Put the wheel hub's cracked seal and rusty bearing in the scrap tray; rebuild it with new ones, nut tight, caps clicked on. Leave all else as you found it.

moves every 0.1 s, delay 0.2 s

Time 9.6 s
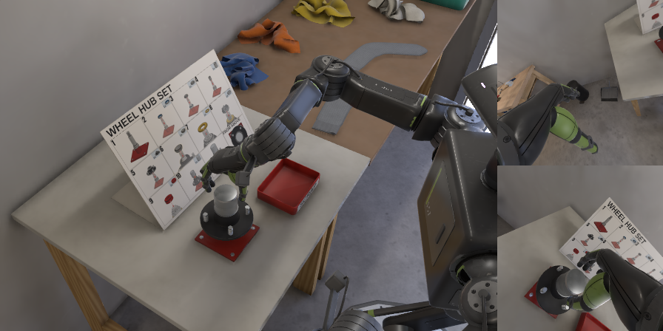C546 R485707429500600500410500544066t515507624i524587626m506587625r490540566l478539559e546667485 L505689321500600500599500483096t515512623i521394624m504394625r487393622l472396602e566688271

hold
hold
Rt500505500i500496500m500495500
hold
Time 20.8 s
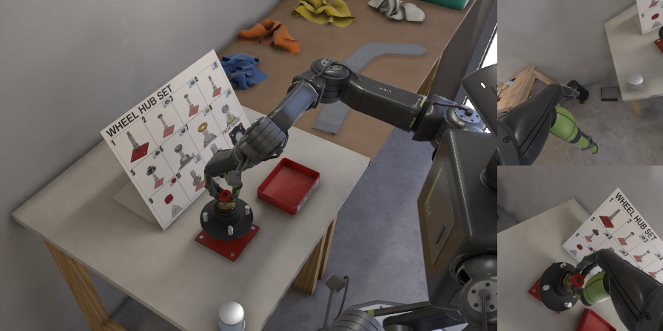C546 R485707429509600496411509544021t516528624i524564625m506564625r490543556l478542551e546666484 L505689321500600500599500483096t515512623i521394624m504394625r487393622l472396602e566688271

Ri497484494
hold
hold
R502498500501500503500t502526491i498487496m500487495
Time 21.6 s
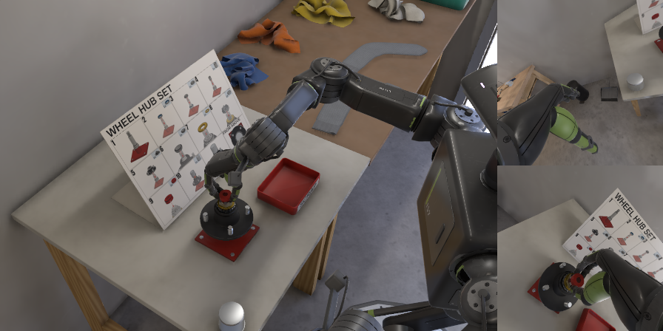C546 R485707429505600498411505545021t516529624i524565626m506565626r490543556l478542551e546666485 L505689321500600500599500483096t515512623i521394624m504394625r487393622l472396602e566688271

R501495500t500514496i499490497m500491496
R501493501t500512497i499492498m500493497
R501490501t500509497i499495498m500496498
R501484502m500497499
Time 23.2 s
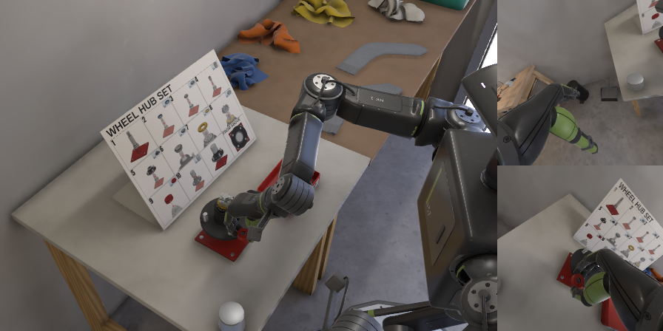C546 R497723407500600500420500560022t515527624i524565625m507564625r490543556l478542551e539668464 L505689321500600500599500483096t515512623i521394624m504394625r487393622l472396602e566688271

R510531484500504500500e496526480
R506525492e499529489
R503518499499501500500e501528499
R501513501e501518500
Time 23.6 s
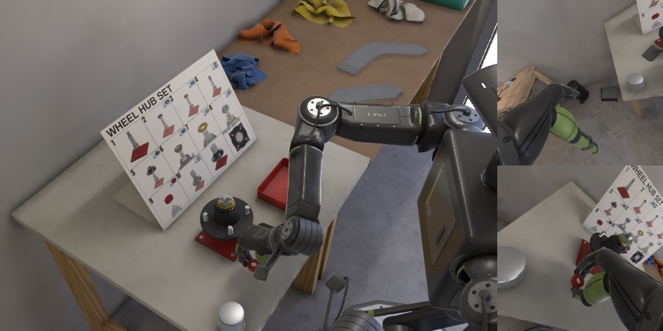C546 R502738398500600501424500566022t515527624i524565625m507564625r490543556l478542551e538679456 L505689321500600500599500483096t515512623i521394624m504394625r487393622l472396602e566688271

R501510501e501510499
R501505501e500504498
hold
Rt501511498i499494499m500495498
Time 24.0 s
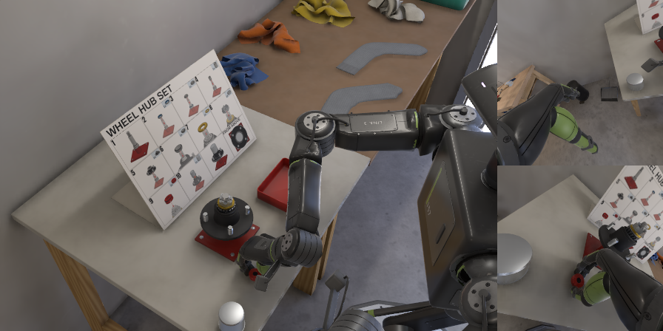C546 R502743398500600500425500566022t515527624i524565625m507564625r490543556l478542551e538684456 L505689321500600500599500483096t515512623i521394624m504394625r487393622l472396602e566688271

Rt501512497i498493498
Rt502518495i498491497m499492496
R501500501t504532487i497484494m499485493r500499501l501499501
R501499501t504531488i498485495m499486494
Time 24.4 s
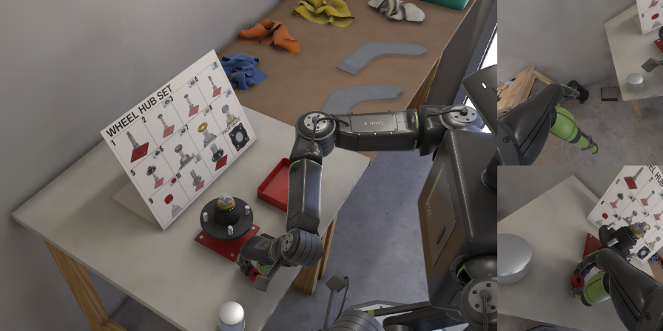C546 R502743398500600500425500566022t515527624i524564625m507564625r490543556l478542551e538684456 L505689321500600500599500483096t515512623i521394624m504394625r487393622l472396602e566688271

Rt501510498i500495499m500496499r499500500l500500501
Rt500498500i500502500m501502500r500501499l500501499
Rt500496500i500504500m501504500
Rt500494500i500506500m501506500l500500499
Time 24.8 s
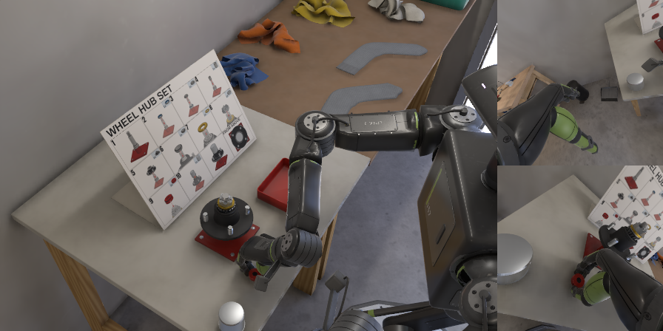C546 R502743398500600500425500566021t515528624i524564625m506563625r490543557l478541552e538683456 L505689321500600500599500483096t515512623i521394624m504394625r487393622l472396602e566688271

Rt500491500i500509500m500510500r500500503l500500502
Rt500491500i500510500r500500504l501498505
Rt500493500i500508500m499504500r500499504l501497505
R501497501t500500501i500505500r500497504l501498505
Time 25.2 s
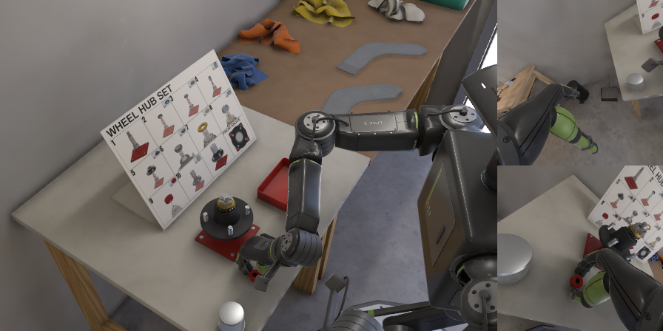C546 R502743398500600500425500566040t515519624i524574625m507574625r490543559l478541553e538683456 L505689321500600500599500483096t515512623i521394624m504394625r487393622l472396602e566688271

R501487501r500497504l500500503
R501475501t500503500i500498500l500500502e499481500
R502464500i500497501r500500502l500500502e500467499
R501457502500501500500t500498500i500499501m500503501r500500502e501455497
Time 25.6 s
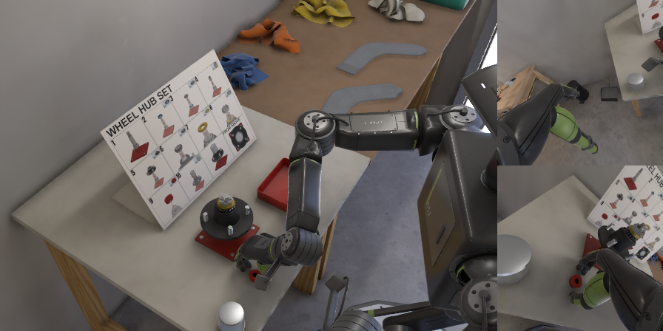C546 R502739398500600500425500566044t515518625i524578625m506574625r490540563l479540558e538680456 L505689321500600500599500483096t515512623i521394624m504394625r487393622l472396602e566688271

R498457508501506500500i500501500e504453498
R493460515500512500500e506457497
R491468519500516499500m500501500e508463498
R489473521500518499500e508469497
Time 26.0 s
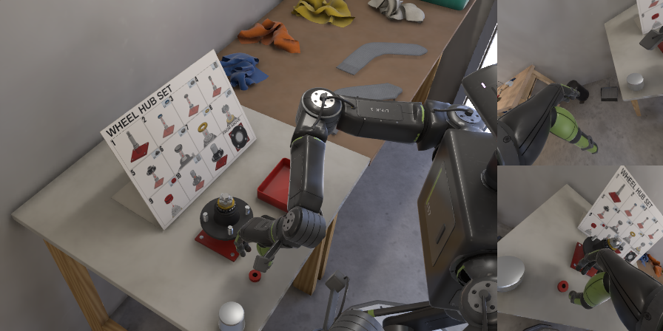C546 R501722400500600500429500571045t515517625i524577626m506577626r490540565l479539559e539661456 L505689321500600500599500483096t515512623i521394624m504394625r487393622l472396602e566688271

R489477522500518500500e505481497
R489478522500518500500e505485498
R489478522501518500500e504489497
R489478522501518500500e503492496
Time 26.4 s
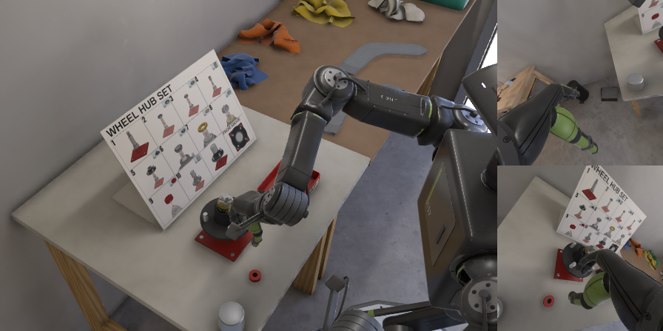C546 R496711409500600500450500587046t515516625i524577625m506577626r490540565l479539560e542650456 L505689321500600500599500483096t515512623i521394624m504394625r487393622l472396602e566688271

R490478522500518500500e500498497
R489478522500518500500e500501497
R489481522500518500500
R490483521500518500500
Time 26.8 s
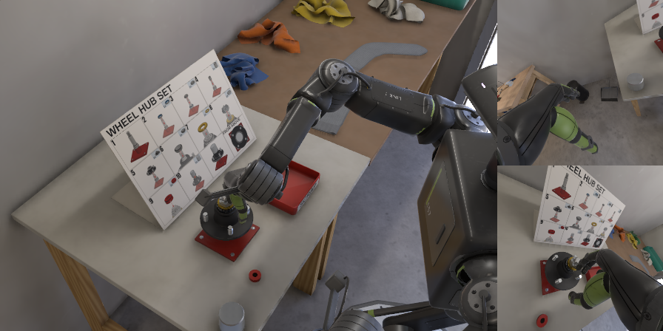C546 R490701419500600500476500597046t515516625i524577625m506577626r490540565l479539560e543648455 L505689321500600500599500483096t515512623i521394624m504394625r487393622l472396602e566688271

R491491519501516501500
R492502516501513501500
R496519510500508500500
R500532504
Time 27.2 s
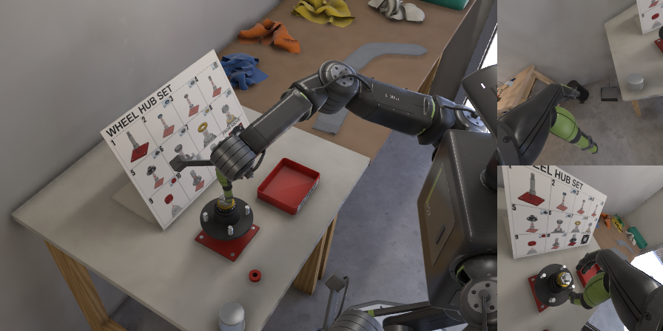C546 R486696428500600500502500600046t515516625i524577625m506577626r490540565l479539560e543648452 L505689321500600500599500483096t515512623i521394624m504394625r487393622l472396602e566688271

R501531501e493522505
R501521501e494519503
R501510501
hold
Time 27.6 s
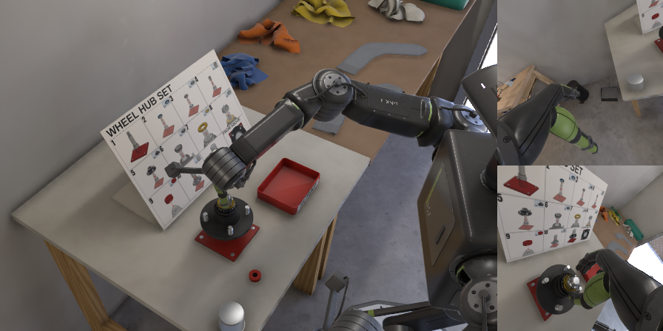C546 R485709429501600500506500600046t515516625i524577625m506577626r490540565l479539560e540656454 L505689321500600500599500483096t515512623i521394624m504394625r487393622l472396602e566688271

hold
hold
hold
R502500502
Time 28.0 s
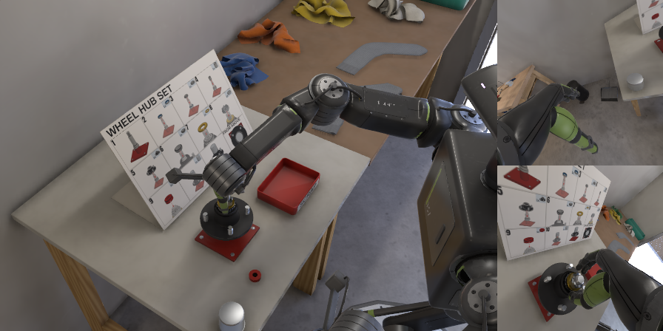C546 R485710429500600500506500600046t515516625i524577625m506577626r490540565l479539560e540657454 L505689321500600500599500483096t515512623i521394624m504394625r487393622l472396602e566688271

R503500502t500506500i500495500m500495500
hold
Rt500506500i500495500m500495500
Rt500505500i500495500m500494500
Rt500505500i500496500m500495500
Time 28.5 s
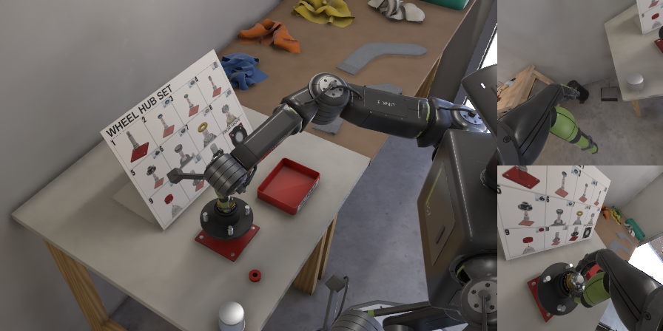C546 R485710429500600500506500600036t515522625i524572625m506572626r490540565l479539560e540657455 L505689321500600500599500483096t515512623i521394624m504394625r487393622l472396602e566688271

Rt500500499i500495500m500494500
Rt500499500i500495500m500494500
Ri500495500m500494500
Rt501510498i499497499m500497498
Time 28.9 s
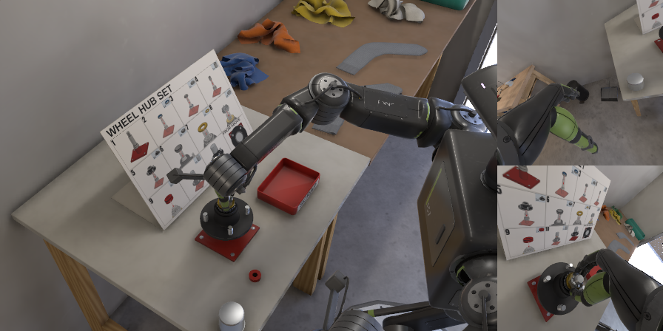C546 R485710430500600500506500600030t515523624i524568625m506566626r490540565l479539560e540657455 L505689321500600500599500483096t515512623i521394624m504394625r487393622l472396602e566688271

R501499500t503527492i499491497m500491495r500501498l500500498
Rt505540484i498485494m499484491r500500497
Rt505541482i498481493m499480490l501500497
Ri497480493m499478489r500500497
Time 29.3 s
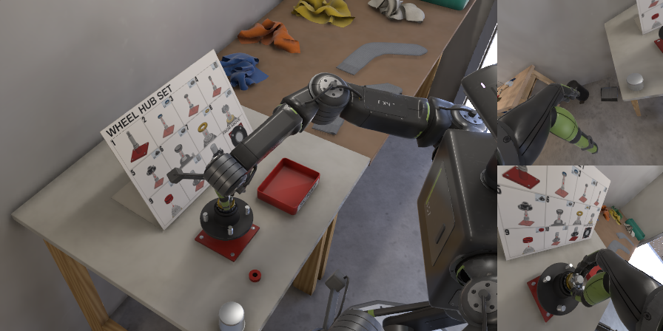C546 R485710429500600500506500600025t514526624i524566625m506566626r490540564l478539558e540657455 L505689321500600500599500483096t515512623i521394624m504394625r487393622l472396602e566688271

Rt507539482r500500497l501501498
R502498501500499500500l501501498
R502498501500491500500r500500497l500500498e503490504
R502499501499483500500l500500498e506480508
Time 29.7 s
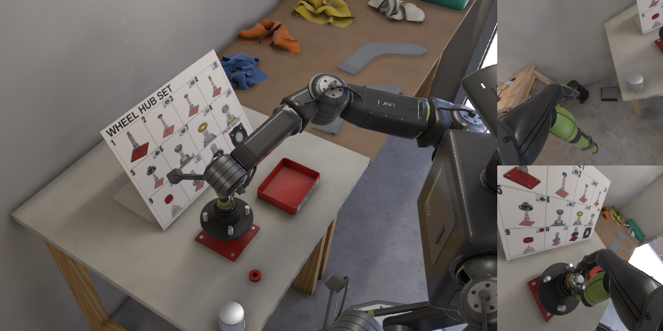C546 R485710429500600501505499600024t513527624i524566625m505566625r490540561l479540555e540657455 L505689321500600500599500483096t515512623i521394624m504394625r487393622l472396602e566688271

R502499502499475501500e509477516
R501499502499469500500r500501498l500501498
R500499501499467500500
R499499501499467500500t504538483i497479492m501482491l500501498
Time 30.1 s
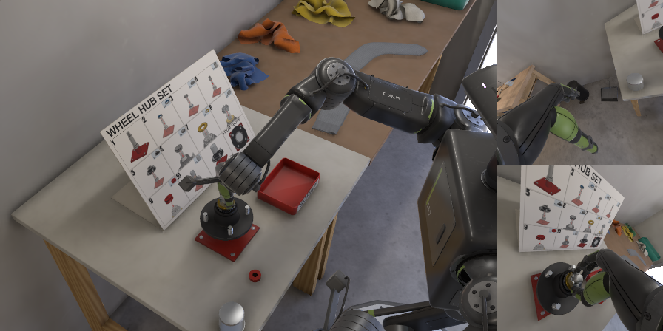C546 R486710430500600501464499593022t516528624i524566625m504563625r491540558l479541553e544648462 L505689321500600500599500483096t515512623i521394624m504394625r487393622l472396602e566688271

R499499500499472500500r499501499e506499525
R499499499499478500500t502530489i497484495m501487494
R499499499499487500500t501510497i498494498m500496498r500501500
Rt500499500i499501500m500501500r501499501l500500501
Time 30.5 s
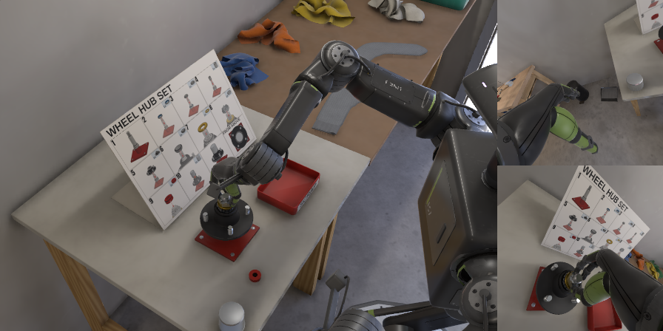C546 R486710430500600501434499575021t516528624i525566625m504562624r490541557l478541551e547647472 L505689321500600500599500483096t515512623i521394624m504394625r487393622l472396602e566688271

Rt500497500i500503500m500504500
Rt501495500i500505500m500506500
Rt501488500i499512500m501514500r500499502l500500502
Rt500489500i499508500m502513500r499501505l501498505
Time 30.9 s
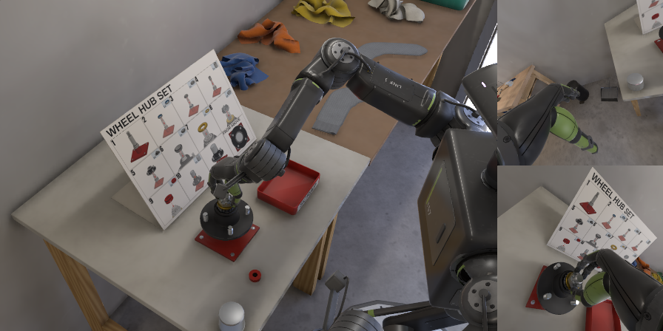C546 R485710429500600501431500572028t516525624i525570625m504566624r491540557l478541552e547647473 L505689321500600500599500483096t515512623i521394624m504394625r487393622l472396602e566688271

Rt499494500i499504500m502508501r499500505
Rr500499503l500500503
Rt499501500r500499503l500500502
Rr500500502l500500502
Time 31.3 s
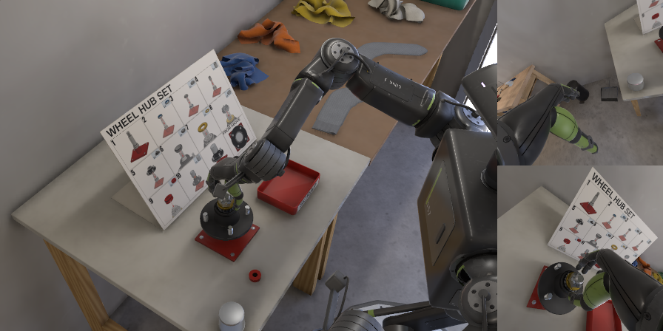C546 R485710429500600500431500572048t516515624i524578625m506578625r490540563l479540557e547647473 L505689321500600500599500483096t515512623i521394624m504394625r487393622l472396602e566688271

Rr500500502
Rr500500502
Rr500500501l500499501
hold
R501499503
R499499514
R497499526
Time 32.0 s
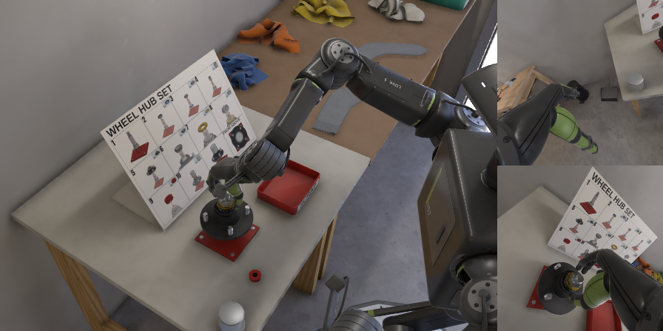C546 R485710430500600500431500572047t515516624i524577625m506577625r490540566l478539560e547647473 L505689321500600500599500483096t515512623i521394624m504394625r487393622l472396602e566688271

R492498527
R487498520
R482499509t501505500
R480499497t503505501
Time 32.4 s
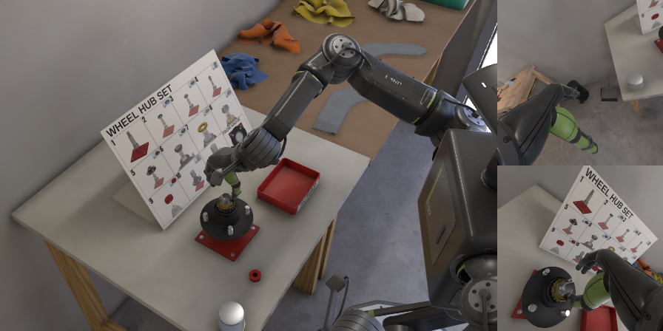C546 R482710440500600500431500572050t513512624i524577625m506577625r490540566l478539560e549648479 L505689321500600500599500483096t515512623i521394624m504394625r487393622l472396602e566688271

R485499486t505505501
R493500479
R505500478t506498501
R516500481t505493501
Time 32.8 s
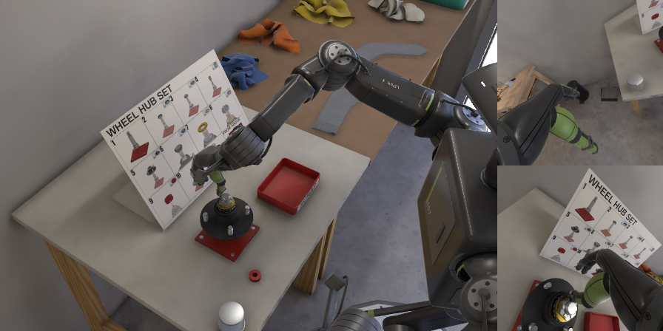C546 R475710436500600501431500573039t514524624i524577625m506577625r490540566l478539560e546650473 L505689321500600500599500483096t515512623i521394624m504394625r487393622l472396602e566688271

R523500491t501489501
R525500502t496488501
R519500514t493490500
R511500522t491495499
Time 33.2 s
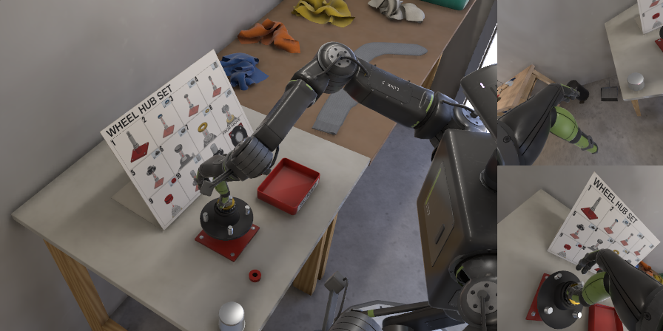C546 R481710431500600500431500572046t524517625i524577625m506577625r490540566l478539560e546648473 L505689321500600500599500483096t515512623i521394624m504394625r487393622l472396602e567688271

R499499523t491500499
R489499518t494505499
R482500507t497506500
R481499497t500505500
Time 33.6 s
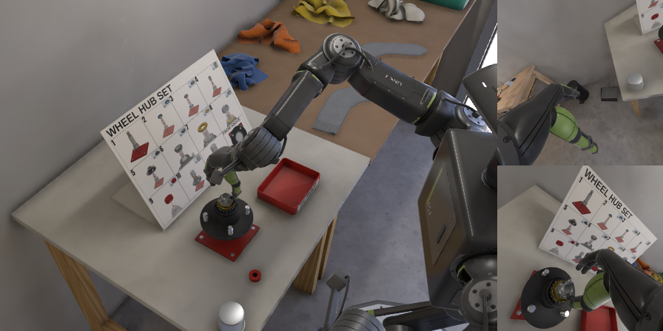C546 R482710440500600500431500573052t512511624i524577625m506577625r490540566l478539560e549648479 L505689322500600500599500483096t515512623i521394624m504394625r487393622l472396602e566688271

R486498487t504505501
R493499480t508503501
R505500478t509499501
R515500480t508493501
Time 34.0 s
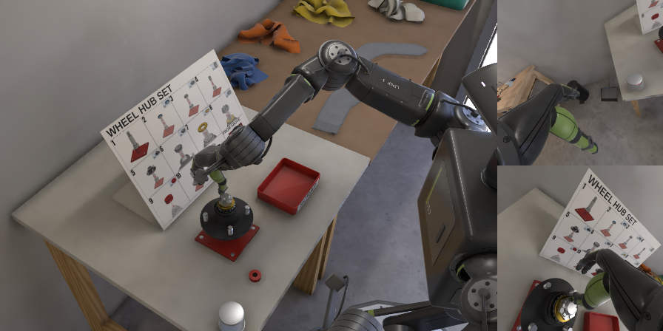C546 R474709436500600501431500573037t512525623i524577625m506577625r490540566l478539560e546650473 L505689321500600500599500483096t515512623i521394624m504394625r487393622l472396602e566688271

R523500489t504488501
R526501501t498485501
R521500515t495488501
R511499523t492494500
